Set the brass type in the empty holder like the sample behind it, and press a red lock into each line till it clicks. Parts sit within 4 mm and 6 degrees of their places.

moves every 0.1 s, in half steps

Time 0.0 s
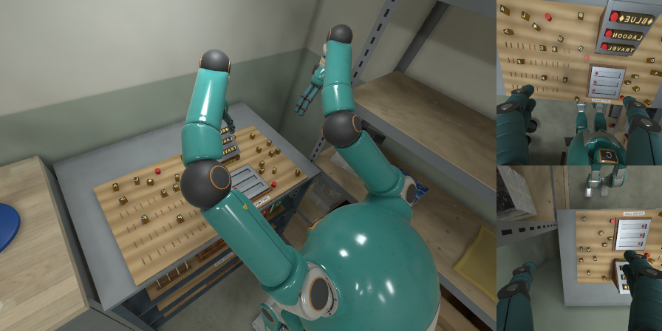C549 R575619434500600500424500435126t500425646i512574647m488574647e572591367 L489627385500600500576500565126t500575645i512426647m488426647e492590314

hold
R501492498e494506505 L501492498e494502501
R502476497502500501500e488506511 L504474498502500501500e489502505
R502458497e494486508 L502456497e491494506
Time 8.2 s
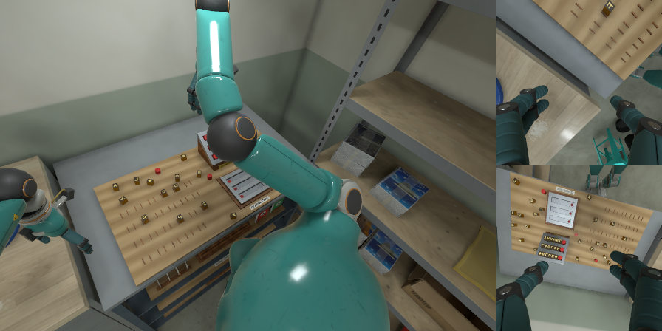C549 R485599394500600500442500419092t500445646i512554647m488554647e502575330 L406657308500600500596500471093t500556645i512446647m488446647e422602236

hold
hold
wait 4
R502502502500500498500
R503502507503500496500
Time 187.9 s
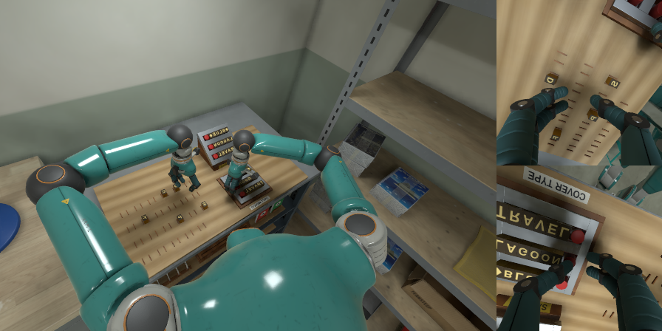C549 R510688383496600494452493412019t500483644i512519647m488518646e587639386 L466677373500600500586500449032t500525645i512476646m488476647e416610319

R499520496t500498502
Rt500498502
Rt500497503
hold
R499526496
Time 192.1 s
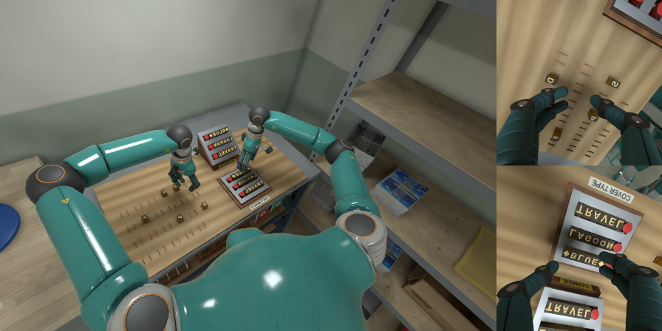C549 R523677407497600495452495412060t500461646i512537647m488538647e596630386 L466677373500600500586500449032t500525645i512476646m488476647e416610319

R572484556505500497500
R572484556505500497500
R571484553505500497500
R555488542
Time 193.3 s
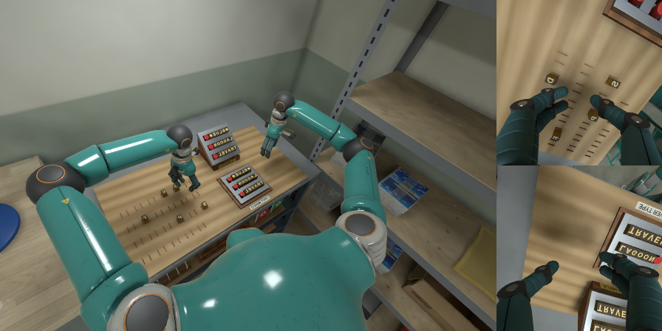C549 R544672423500600500452500412060t500461645i512537647m488538647e607625384 L466677373500600500586500449032t500525645i512476646m488476647e416610319

hold
hold
hold
hold
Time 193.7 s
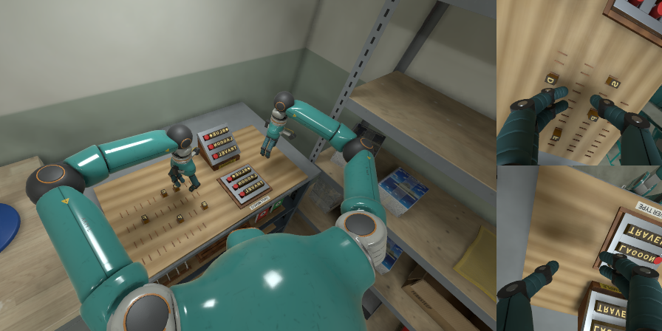C549 R544672423500600500452500412060t500461645i512537647m488538647e607625384 L466677373500600500586500449032t500525645i512476646m488476647e416610319

done
